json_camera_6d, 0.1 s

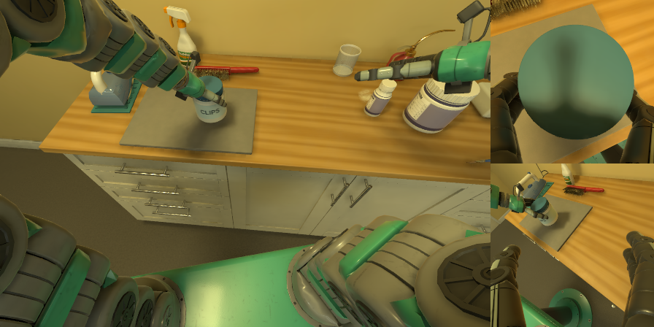R 271 -180 443, -62 -18 76, 77 -30 56, 126, tips 0 -75 146, 12 74 147, -12 74 147. L -117 -204 690, 31 3 95, 86 41 -29, 90, tips 0 56 146, 12 -51 147, -12 -51 147. Camera 580, 0 -56 -83
{"right": {"position": [0.271, -0.180, 0.443], "rotation": [-0.127, -0.937, -0.324, 0.771, -0.299, 0.562], "gripper": 0.126, "thumb": [0.000, -0.075, 0.146], "index": [0.012, 0.074, 0.147], "middle": [-0.012, 0.074, 0.147]}, "left": {"position": [-0.117, -0.204, 0.690], "rotation": [0.399, -0.911, -0.102, 0.863, 0.411, -0.292], "gripper": 0.090, "thumb": [0.000, 0.056, 0.146], "index": [0.012, -0.051, 0.147], "middle": [-0.012, -0.051, 0.147]}}

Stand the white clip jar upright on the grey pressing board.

{"right": {"position": [0.271, -0.180, 0.443], "rotation": [-0.128, -0.938, -0.323, 0.771, -0.299, 0.562], "gripper": 0.126, "thumb": [0.000, -0.075, 0.146], "index": [0.012, 0.074, 0.147], "middle": [-0.012, 0.074, 0.147]}, "left": {"position": [-0.159, -0.220, 0.713], "rotation": [0.386, -0.917, -0.101, 0.876, 0.399, -0.270], "gripper": 0.075, "thumb": [0.000, 0.025, 0.144], "index": [0.012, -0.027, 0.145], "middle": [-0.012, -0.027, 0.145]}}
